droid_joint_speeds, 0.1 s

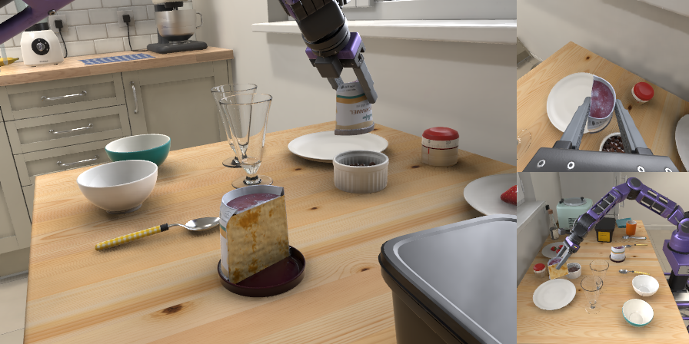R joints -158 -62 -113 86 -88 36 -137, 704 244 132, 59 32 -74, 48 -88 0, 42. Torso joints 62. Camera 224 -433 293, 36 87 -34, 91 -40 -7

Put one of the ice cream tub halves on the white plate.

[-0.30, -0.61, 0.13, -0.71, 0.36, 0.01, -1.19, 0.54, 0.000]
